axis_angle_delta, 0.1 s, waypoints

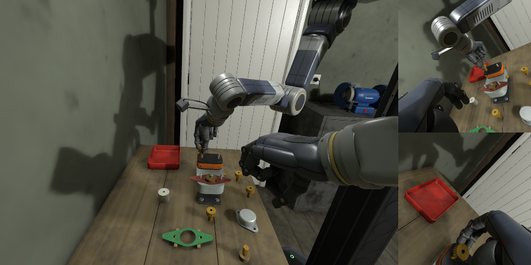R 485 -45 135, 0 0 -100, 21 -98 0, 21, tips 15 29 124, 24 64 125, 7 65 125, -10 40 66, -22 39 59. L 397 246 222, 16 -27 -95, -47 82 -31, 55, tips 15 -12 124, 24 -82 125, 6 -82 126, -10 -40 66, -21 -39 60. Base. Camera 534 518 430, -6 -92 -39, -100 4 6

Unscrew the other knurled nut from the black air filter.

right position: 0.0 0.1 0.0; rotation: 0.00 0.00 1.00 18.5; gripper: 0.3; thumb: 0.2 1.9 -0.6; index: -0.2 -0.9 -0.3; middle: -0.1 -1.1 -0.4; ring: 0.0 0.0 -0.3; little: 0.1 0.0 -0.3
left position: 0.0 0.0 0.0; gripper: 5.5; thumb: 0.0 0.1 0.0; index: 0.0 0.0 0.0; middle: 0.0 0.0 0.0; ring: 0.0 -0.1 0.0; little: 0.0 0.0 0.0
base: 0.0 0.0 0.0
